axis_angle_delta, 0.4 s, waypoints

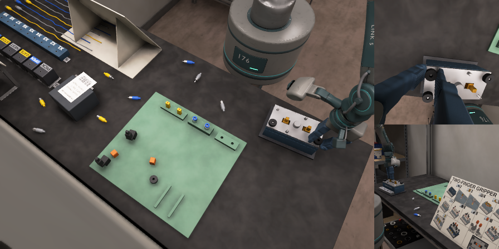R 445 336 83, -1 -14 -99, -7 -99 14, 24. Base. Camera 948 195 810, -41 -27 -87, -53 85 -1

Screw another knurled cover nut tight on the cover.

position: -0.9 0.4 -0.1; rotation: 0.00 0.01 -1.00 47.5; gripper: 0.0
base: 0.0 0.0 0.0
